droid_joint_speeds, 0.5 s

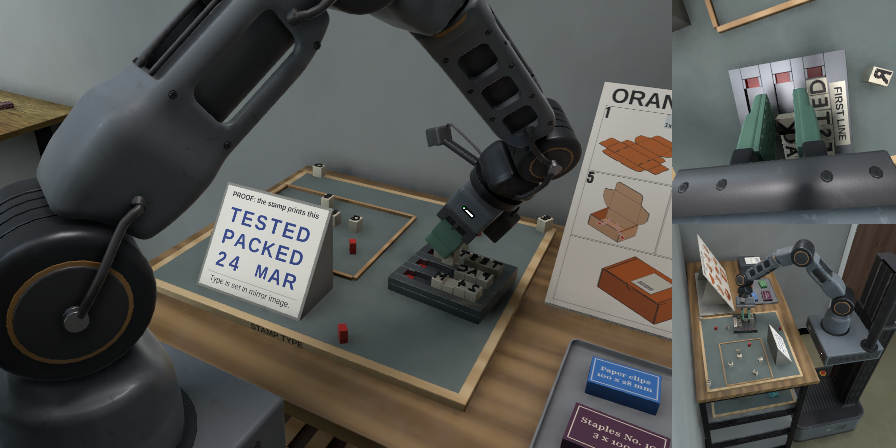R joints 27 41 93 33 64 49, 516 -127 81, 5 53 -85, 100 -9 0, 19. Torso joints 513. Base. Camera -141 -353 469, 75 45 -47, 52 -86 0

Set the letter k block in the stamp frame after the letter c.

[0.01, 0.08, -0.02, 0.01, -0.04, -0.05, 0.86, 0.000, 0.000, 0.000, 0.000]
